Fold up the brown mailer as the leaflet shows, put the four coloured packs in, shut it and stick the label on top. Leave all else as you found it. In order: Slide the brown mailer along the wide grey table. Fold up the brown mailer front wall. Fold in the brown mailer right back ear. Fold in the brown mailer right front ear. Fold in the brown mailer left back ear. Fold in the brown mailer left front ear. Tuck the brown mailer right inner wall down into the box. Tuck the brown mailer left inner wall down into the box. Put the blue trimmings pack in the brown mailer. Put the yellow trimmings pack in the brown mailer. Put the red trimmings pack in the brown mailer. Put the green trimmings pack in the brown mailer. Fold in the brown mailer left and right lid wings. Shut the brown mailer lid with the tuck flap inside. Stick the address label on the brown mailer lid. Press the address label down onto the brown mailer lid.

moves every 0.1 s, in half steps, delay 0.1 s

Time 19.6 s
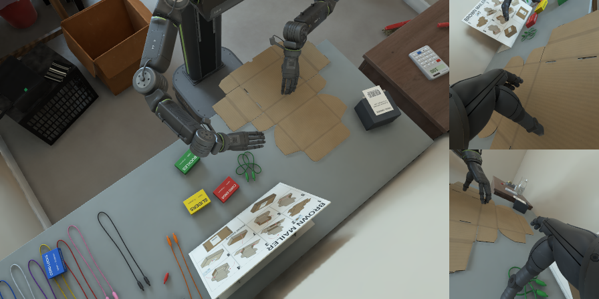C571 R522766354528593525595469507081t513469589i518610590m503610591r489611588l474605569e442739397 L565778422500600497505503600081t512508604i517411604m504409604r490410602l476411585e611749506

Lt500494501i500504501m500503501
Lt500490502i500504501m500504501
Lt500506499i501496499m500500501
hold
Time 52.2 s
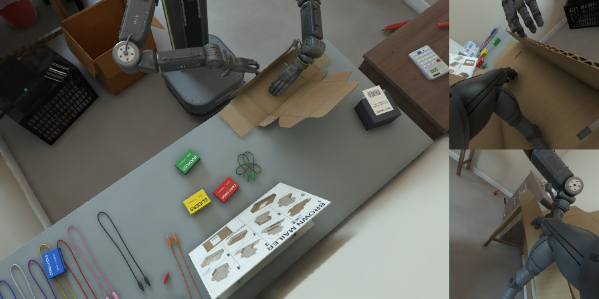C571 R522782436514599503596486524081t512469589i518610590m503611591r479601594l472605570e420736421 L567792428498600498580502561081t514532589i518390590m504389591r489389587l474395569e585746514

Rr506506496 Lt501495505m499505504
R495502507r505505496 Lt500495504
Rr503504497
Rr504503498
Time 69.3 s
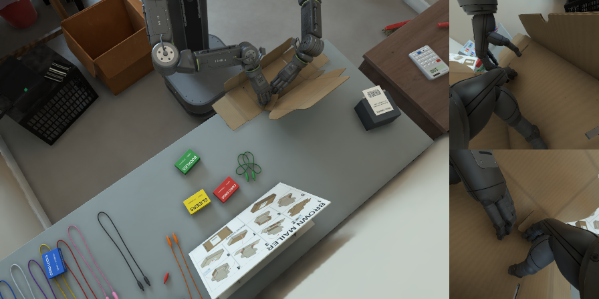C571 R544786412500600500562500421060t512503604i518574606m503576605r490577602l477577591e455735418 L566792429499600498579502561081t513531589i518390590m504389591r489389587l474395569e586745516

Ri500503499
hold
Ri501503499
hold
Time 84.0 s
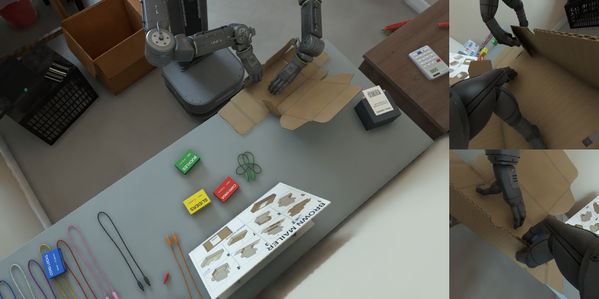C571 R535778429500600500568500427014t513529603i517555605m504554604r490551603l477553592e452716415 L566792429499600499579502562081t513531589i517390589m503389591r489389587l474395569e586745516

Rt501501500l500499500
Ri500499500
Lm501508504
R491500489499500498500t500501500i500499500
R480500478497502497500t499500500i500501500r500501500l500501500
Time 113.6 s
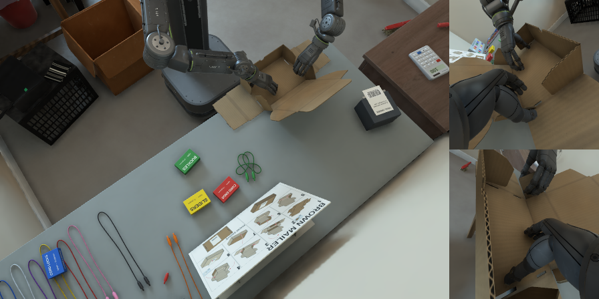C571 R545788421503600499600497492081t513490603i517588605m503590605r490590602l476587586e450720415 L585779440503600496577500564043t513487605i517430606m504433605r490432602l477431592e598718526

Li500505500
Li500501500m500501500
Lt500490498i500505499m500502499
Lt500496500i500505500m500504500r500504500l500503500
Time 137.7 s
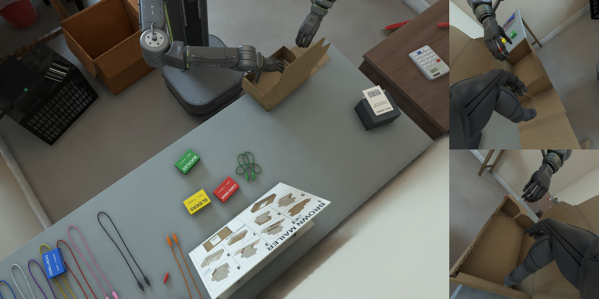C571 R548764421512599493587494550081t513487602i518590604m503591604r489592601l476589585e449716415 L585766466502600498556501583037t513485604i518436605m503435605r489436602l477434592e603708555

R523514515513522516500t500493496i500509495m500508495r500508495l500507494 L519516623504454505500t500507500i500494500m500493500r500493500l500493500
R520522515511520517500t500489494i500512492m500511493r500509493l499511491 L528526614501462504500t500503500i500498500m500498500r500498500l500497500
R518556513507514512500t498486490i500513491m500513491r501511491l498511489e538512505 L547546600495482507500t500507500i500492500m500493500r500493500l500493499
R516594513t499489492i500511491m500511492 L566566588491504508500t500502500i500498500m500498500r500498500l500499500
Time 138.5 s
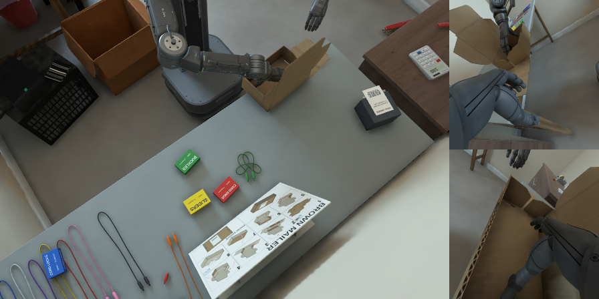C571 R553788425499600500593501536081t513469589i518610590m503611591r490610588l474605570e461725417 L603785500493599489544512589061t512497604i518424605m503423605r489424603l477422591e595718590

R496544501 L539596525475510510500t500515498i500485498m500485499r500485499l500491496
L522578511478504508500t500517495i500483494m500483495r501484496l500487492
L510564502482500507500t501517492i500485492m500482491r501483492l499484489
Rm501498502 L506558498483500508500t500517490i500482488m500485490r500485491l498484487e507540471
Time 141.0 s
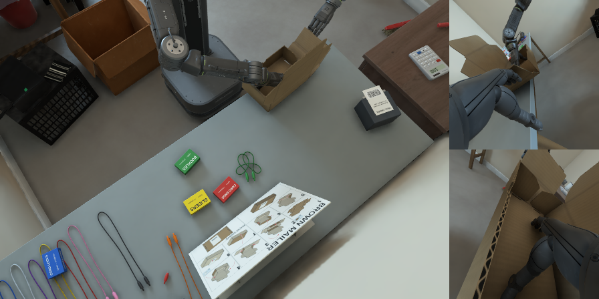C571 R553792425502600500593499536081t513469589i517611589m503612590r489611588l474605570e461727418 L600774482482596478560528575081t513502604i517407599m503401596r490397594l477402578e600724575

Rm501490506 L464450411497516503500t501488500i500507503m500505503r500505503l500503502
L454460411497514503500t500491499i500507502m500505502r500505503l500504503
L448470419502512496500t499526495i501494501m500501505r500506504l500505504
L445478429508510491500t498527496i501494501m500494501r500501501l500502502
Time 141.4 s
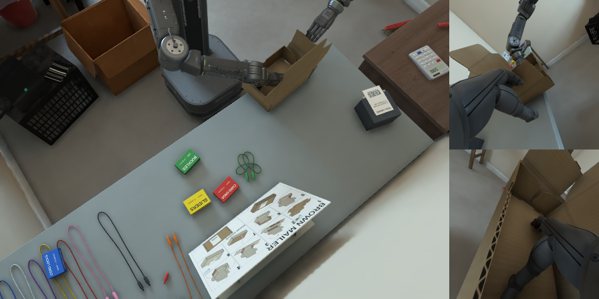C571 R553792425502600500593498536081t513469589i517610590m503612590r489611588l474605570e461727418 L594764465479595479567530568060t514486606i517417603m504409601r490404598l477407582e603725558

Rt501501502m501489506 L447484437516506482500t499521497m500498502r500505503l500504503e500476423
L449490446522504477500t500504499i500503501m500504502r500505502l500505503e497464420
L448500452526502471500t500498501m500504502r500506502l500505503
L452510459526500469500t500498501i500502501m499503502
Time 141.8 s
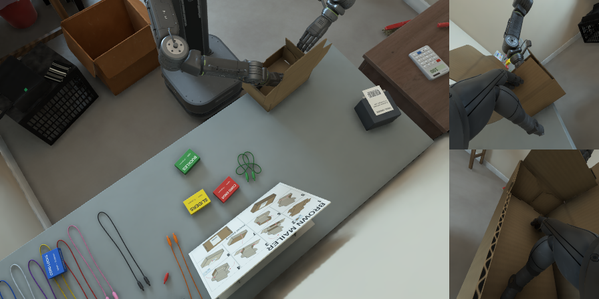C571 R553792425502600500593499536081t513469589i517610590m503612590r489611588l474605570e461727418 L585762455488599489572516568081t513510603i518412604m504410604r490409602l477412586e603720545

Rm502489506 L466512471520500477500t500496502i500501501
Rt501501501m502488506 Lt500499500i500499500m499500500
L493502495m499498500
hold
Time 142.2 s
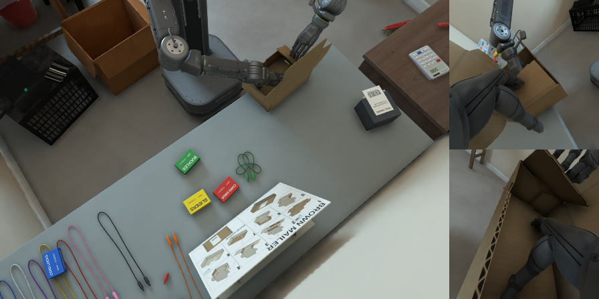C571 R553792425501600500593499536081t513469589i517610590m503612590r489611588l474605570e461727418 L581763451500600500573500568080t513507604i518413605m504415606r490411602l477414586e602717539

Lt500501500m499496500
Rm502488506 Lm500495499
Rt501501500m502487506 L492510493505500493500t500496501i500501500m500498499r500504500l500501501
L480528485513500484500t500491502i500502501m500501500l500502502
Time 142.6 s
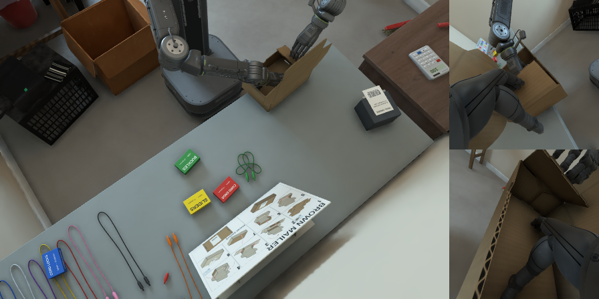C571 R553792425502600500593499536081t513469589i517610590m503612590r489611588l474605570e461727418 L581763451500600500573500568081t513509604i518413605m503415606r490411602l477414586e602717538

Rt501501501 L475542482519500479500t500481502i500507501m500504500r500506500l500505503
L479546484518500481500t501469500i500513502m500508501r500505500
Rm502487507 L486542488t501471498i499513502m500507500
L491538492502500499500t502469492i499517500m500510500r500505500l500504502
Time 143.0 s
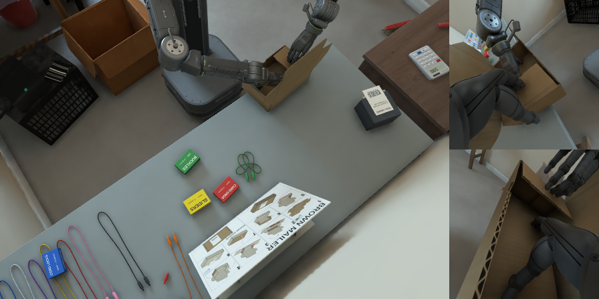C571 R554792425502600500593498536081t513468588i517610589m504612590r489611588l474605570e461727418 L578769448509599509573488568056t513490606i518422607m503420605r490418602l477418589e600717532

L493532495493500508500t499513499i500502498r499510500l500509503
Rm502486507 L492530493487500513500t499521499i501497497m500503500r499507500l500506502
L491532492484500515500t499517500i501500497m500503500r500508500l500507501e503530513
Rm502486507 L495528494482502512500t500506500m500503500e504526517
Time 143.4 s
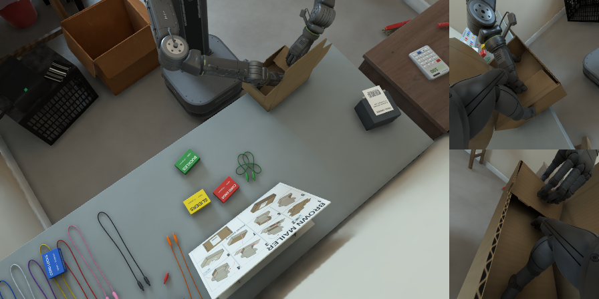C571 R554792425502600500593498536081t513469589i517610589m503611590r489611588l474605570e461727418 L576775447506600506573492568049t513490604i518428605m503429605r489427602l477426592e600721531

L500526497478504508500t500496500i500505500m500505500r500505500l500505500
L507528499472508500500i500505501m500502500r500505500l500504500
L513528500468510495500t500491500i500505501m500499501r500505500l500505500
L516528500465512492500t500495500i500500501r500505500l500505500
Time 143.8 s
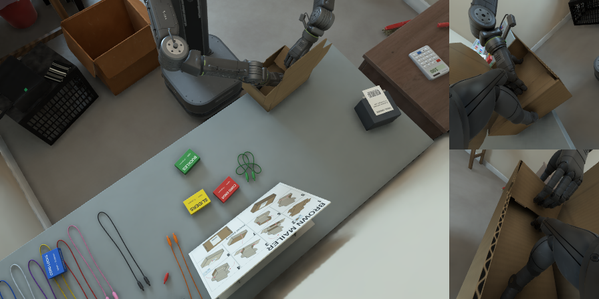C571 R554792425502600500593498536081t513469589i517610589m503611590r489611588l474605570e461727418 L576779446502600494574502567045t513490604i518433605m503432605r489433602l477431592e600724534

Rm502485507 L517524499466514489500t500492500i500499500r500505500l500505500
Rt500502501 L517518499464514488500i500504499m500503499r500502500l500502500
Rt500502502 L519512498463516486500t500495499i500507499r500501500
L517510499463516486500t500496499i499509499m500504499r500502500l500501500
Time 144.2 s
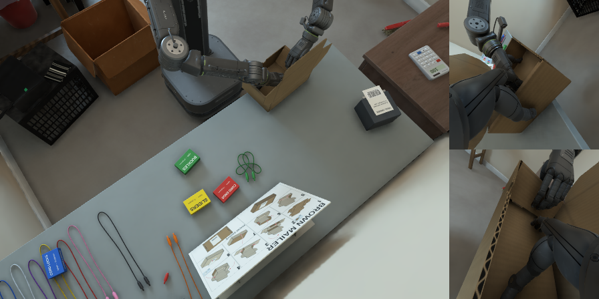C571 R554792425502600500593498536081t513469588i517610589m503611590r489611588l474605570e461727418 L579783445507596472580511558038t513483605i518432605m503432605r490438602l477437592e601730542

L516508500470512488500t500496499i499509500m500503500l500502500
L511504501t500494499m500503500r500502500
Rm502484508 L508500504t500493499i500508499m500503500r500502500l500502500
Rt501502502 L505496503t500493499i500508499m500504500r500503500l500503500
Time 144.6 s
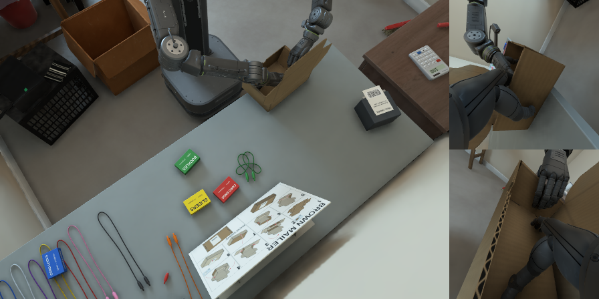C571 R554792425502600500593498536081t513469589i517610589m503611590r489611588l474605570e461727418 L581784444510590458585514551030t513478604i518436605m503436605r490440602l477438592e601733545

Lt500493499i500509499m500504500r500503500
L501496502500502500500t500492498i499510498m500504499r500503500l500503500
Lt500491498i499511498m500504500r500503500l500503500
L501498502t500490497i499513498
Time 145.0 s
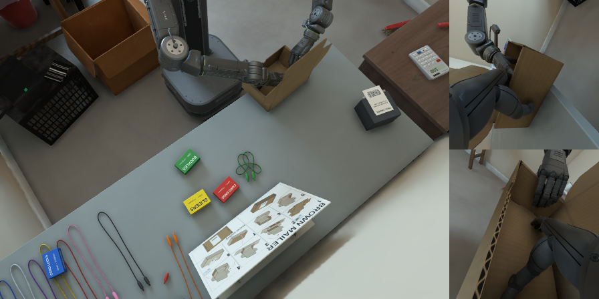C571 R554792425502600500593498536081t513469589i517610589m503611591r489611588l474605570e461727418 L582783445510590457585515550021t514474603i518439605m503441604r490444602l477442592e601733546

Lt500489496i500513497m500504499r500502500l500502500
Rm501484507 Lt500487496i500515497m500505499r500503500l499502500
Lt501485495i500515496l499502500
Lt501484495i499515496l500502500
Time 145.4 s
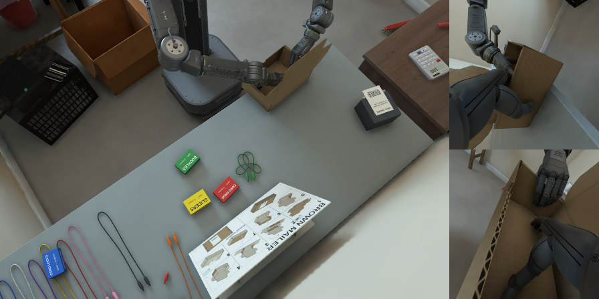C571 R554792425502600500593498536081t513469589i517610589m503611591r489611588l474605570e461727418 L582783445510590457585515550019t514473603i518440606m503442604r490446602l477444592e601733546

Lt501483494i499516496m500505499r500503499l500502500
Rm502483507 Lt501481493i499517495
Lt501480492i500518495m500506498
L500496500
L500492500t501478490i499520494m500507497r501503499l500501500
hold
Lt501476489i499521494m501508498
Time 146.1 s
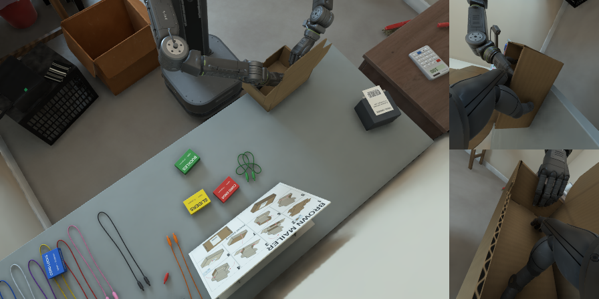C571 R554792425502600500593498536081t513469589i517610589m503611591r489611588l474605570e461727418 L582783445510590457585515550018t514472603i518441606m503443605r489446602l477447592e601733546

Lt501475488i500521493r500503499l500501500
Lt501473488i499522493
Rt500502503 Lt501472487i498523492m500509497
L498496501t501471486r500503499
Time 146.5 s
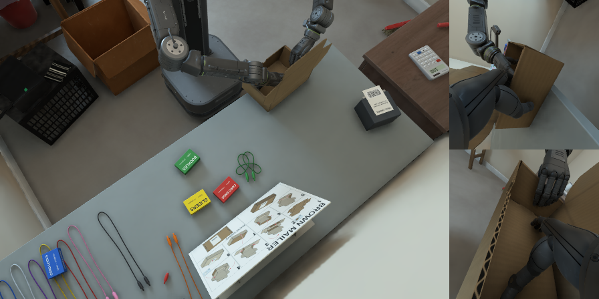C571 R554792425502600500593498536081t513469589i517610589m503611591r489611588l474605570e461727418 L582783445510590457585515550017t514472604i518441606m504444605r490447602l477448592e601733546

Lt502470485i500523492m500509496r500504499
Rt500502502 L500498500
Rm501485507 Lt502469483i500524491m500509496
Rm501486507 Lt502468482r500504499
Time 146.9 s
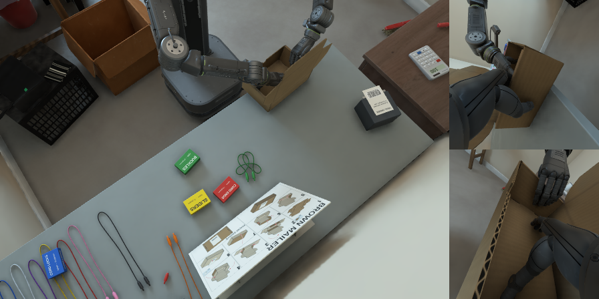C571 R554792425502600500593498536081t513469590i517610589m504609591r489611588l474605570e461727418 L582783445510590457585515550014t514472604i519444606m504446604r490448602l477448592e601733546

Lt502466481i498524491m500509497l500502500
Rt500502501m501487507
Rm501488507
Li498517493r501503499
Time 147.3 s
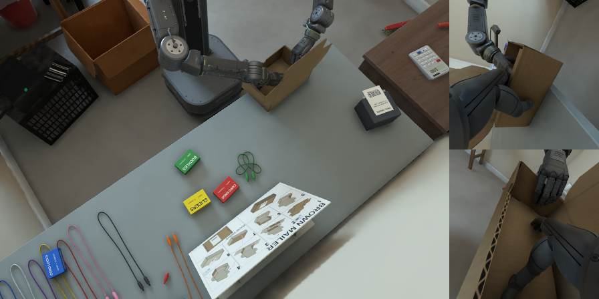C571 R554792425502600500593498536081t513469589i517610589m504608591r489611588l474605570e461727418 L583783445510590457585515550005t514469603i519451604m503451603r489451601l477450592e601733546

R496514501499500506500m501489506 Lt503467481i498517493m500505499l500503500
Rm501490506
Rm500491506 Lt503467480l500502500
Li492517492
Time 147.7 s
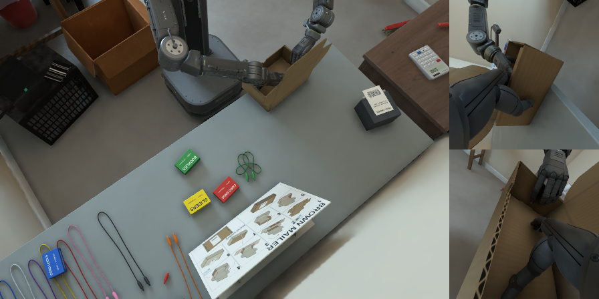C571 R554792425503600500593497536081t513469589i517610589m504608592r489611588l474605570e461727418 L583783445510590457585515551004t516469603i525452605m503453603r490453601l477452592e601733546

Rm499492506 L494502502t499473486i492514494m501502499r499500500
L494508499t499478490i495511496m501500500r499499501l501501500
Rm500493505 L496514498500500500500t499482492i501508497e499500496
Rm500494505 L496520498t499484493i499507497m500499500
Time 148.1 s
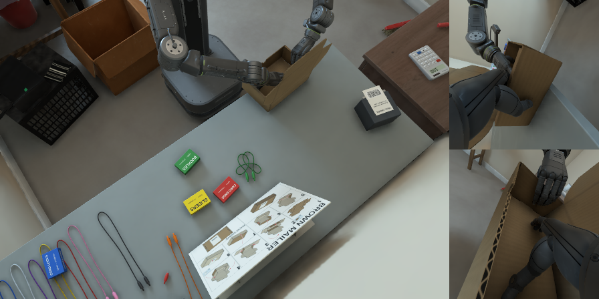C571 R553792425503600500593497536081t512469589i517610589m504608592r489611588l474605570e460727418 L583783445510590457585515550004t514468603i518452605m504451604r489452601l477452592e601733546

L496526498t499486495i500506498r500501500
Rm500494504 L497530497t500488496i500505498
Rt502501501m500495503 L497530497t501489496
L497524497t503489497i500504499m500501500l500501499
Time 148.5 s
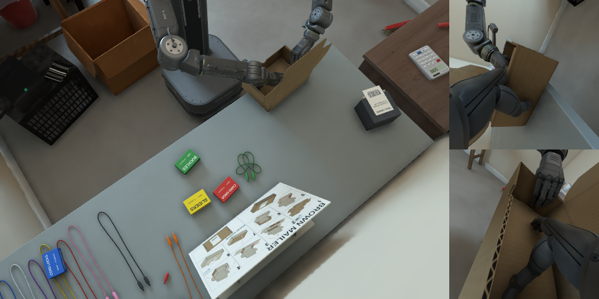C571 R553792425503600500593497536081t512469589i517610589m503609592r489611588l474605570e461727418 L582785445511589456585515551006t510469603i517451605m504450604r489452602l477452592e601733546

R497514500m500496503 Li500506498
Lt503490497
hold
Rt503501501m501496503 Li500505498
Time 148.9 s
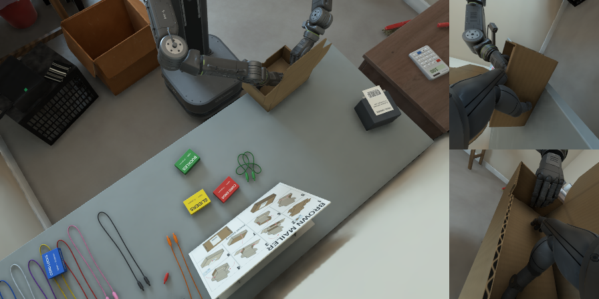C571 R553792425503600500593498536081t512469589i517610589m503609592r489611588l474605570e461727418 L582786445510590457585515551006t510470603i517451605m504451604r489452602l477452591e601734546

Rm501497503
hold
Rt503500501
Lt503490497
Rm500498503
L497522497
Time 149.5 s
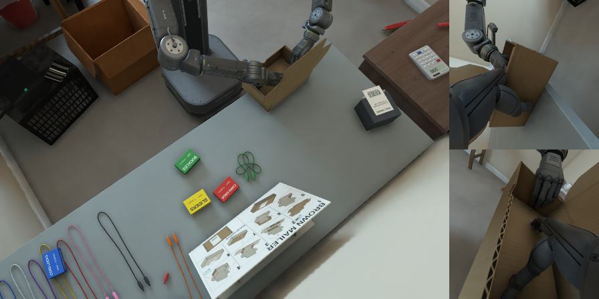C571 R553792425502600500593498536081t513469589i517610589m503609591r489611588l474605570e461727418 L582786445510590457585515551006t510470603i518451605m504451604r489452602l477452591e601734546

L499526498
Rt503500500
L499526498
Rm501498502
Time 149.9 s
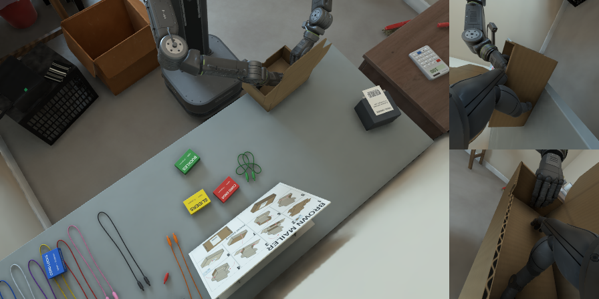C571 R553792425502600500593498536081t513469590i517610589m503610591r489611588l474605570e461727418 L582786445510590457585515551006t510470604i518452604m504451604r489452602l477452591e601734546

Rt502500499m501499502
hold
hold
hold
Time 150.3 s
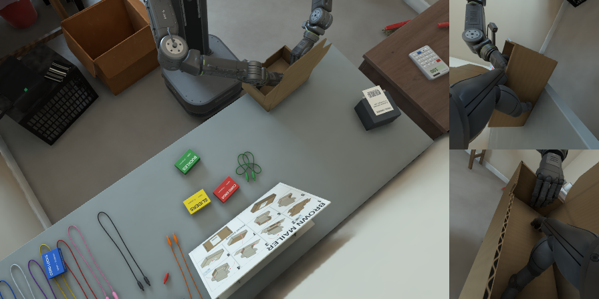C571 R553792425502600500593498536081t513469588i517610589m504613590r489611588l474605570e461727418 L582786445510590457585515551006t510470604i518452604m504451604r489452602l477452591e601734546

Rt502500501m500496503 Lt502492498i500503499
Rm500495503 Lt501497499i500501500
L500526497t500501500i500499500m500499500r500499500l500499500
Rm500494503 Lt500501500i500499500m500498500r500498500l500498500
Lt500501500i500498500m500497500r500497500l500497500
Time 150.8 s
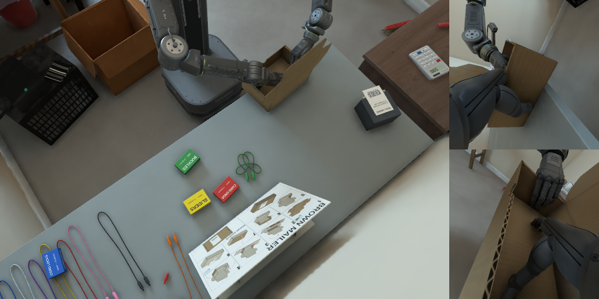C571 R553792425502600500593499536081t513468588i517610589m504613590r489611588l474605570e461727418 L582786445509590457585515551009t510472604i518451605m504451604r489452602l477452591e601734545

Rt502501501m500493504 Lt500501500i500498500
Li500498500
Rm500492505 Li500498500
hold
Rt501501501m500491505 L502526499
L502528499t501500499
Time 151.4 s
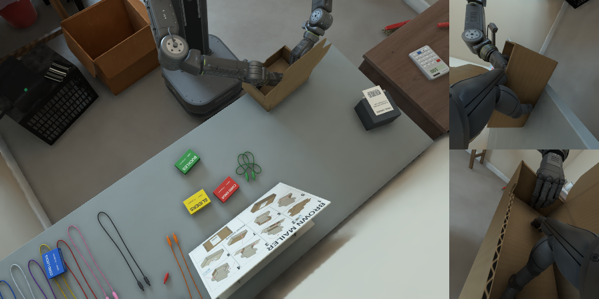C571 R553792425501600500593499536081t513469588i517610589m504613590r489611588l474605570e461727418 L582786445509590457585516551013t510474604i518447605m504448604r489449602l477449591e601735545

hold
Rm500490505
Ri501501501m500490506
Lt500499500i500501500
Rm500489506
Rt501501502
Ri500499500m500488506
hold
Lt499499501
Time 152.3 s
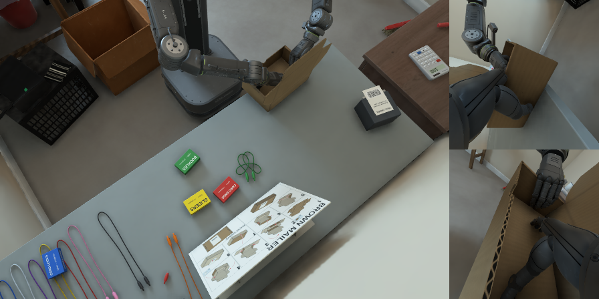C571 R553792425501600500593499536081t513469589i518610590m503611590r489611588l474605570e461727418 L582786445509590458585516551013t511474603i518448605m504448604r489449602l477449591e601735545

Rm500488506
hold
Lt500499500
hold
Rt501501500 Lt500499499
hold
Rm500489506
R499494498 L502524499t503498500i500499500m500498501r500501501l500499500
R499464498 L502520499t503490498i500503499m500500501r500502501l500500501
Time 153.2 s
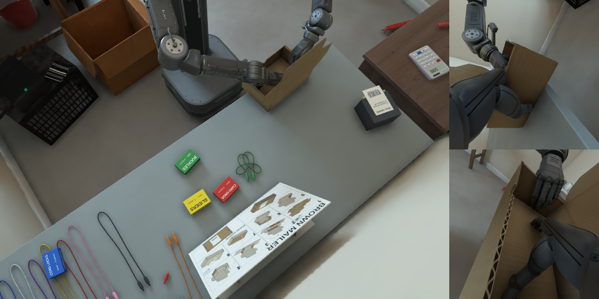C571 R553792425502600500593498536081t513469588i518610590m503611590r489611588l474605570e461727418 L582786445509590458585516551013t510474604i518448605m504448604r489449602l477449591e601735545

R499432498 L502514499t504483495i500507498m500503500
R499410498t500499500m500499501 L502510499t503481493i499508498m500504499l500501500
R500402500m500508496e491444495 L499506498t503481493i499507498m500504498r500501500
R500402500m500509495e493446495 L497500497i499507498m500503499r500502500l500502500
